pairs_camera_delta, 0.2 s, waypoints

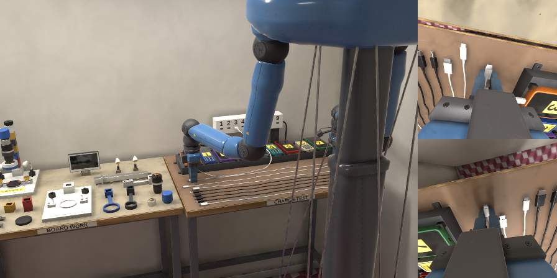R 577 96 1979, 3 94 34, 24 33 -91, 11. L -65 166 1833, 3 94 34, -23 -32 92, 15. Base. Camera 1608, -3 -94 -34

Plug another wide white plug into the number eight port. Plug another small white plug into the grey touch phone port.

R: position x=-5 y=-13 z=-5 rotation rx=+0.0 ry=-0.9 rz=-0.3 grip=-11 | L: position x=+1 y=-3 z=-2 rotation rx=+0.1 ry=-0.1 rz=+0.0 grip=-15 | base forward=+0 left=+0 turn_left=+0.0
